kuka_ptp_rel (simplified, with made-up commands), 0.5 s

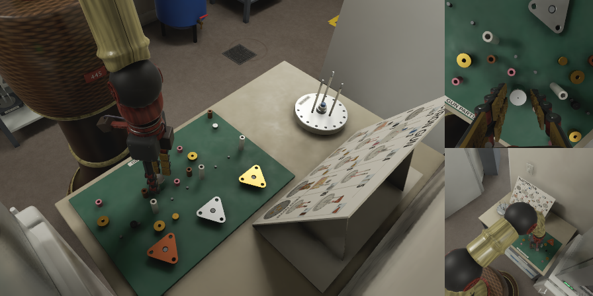R joints 6 29 44 87 0 20 -46, 545 -53 46, -1 0 -100, 65 -76 0, 40. Torso joints 411. Base. Camera 935 -236 666, -45 44 -78, 68 73 2

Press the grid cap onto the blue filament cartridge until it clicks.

GRIP(1.4)
